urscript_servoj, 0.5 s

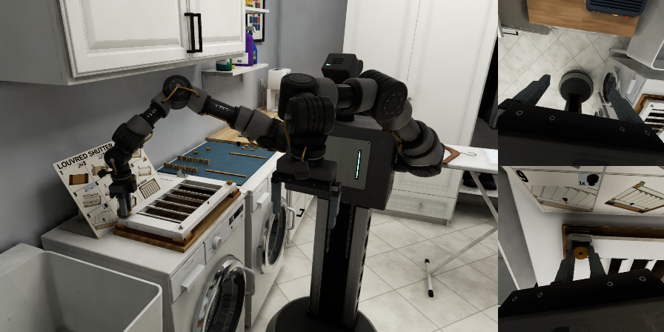R joints -41 130 -5 82 -40 35 1, 454 -655 86, 0 0 -100, -93 -37 0, 25. L joints 133 -16 -148 46 -74 76 140, 606 60 336, 0 0 -100, 0 -100 0, 110. Torso joints 689. Base. Camera 1215 261 692, -82 -44 -37, -48 88 0
servoj([-0.7091, 2.2639, -0.0898, 1.4335, -0.6896, 0.6152, 0.0151]) # right
rq_move(197) # right
servoj([2.3172, -0.2828, -2.5755, 0.8062, -1.2840, 1.3248, 2.4514]) # left
rq_move(0) # left
set_torso([0.689])
set_base([0.000, 0.000, 0.0000])

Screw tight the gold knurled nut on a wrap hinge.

servoj([-0.7419, 2.1699, 0.1231, 1.3835, -0.9310, 0.5444, 0.9084]) # right
rq_move(217) # right
servoj([2.3170, -0.2821, -2.5740, 0.8067, -1.2850, 1.3230, 2.4510]) # left
set_base([0.000, 0.000, -0.0001])
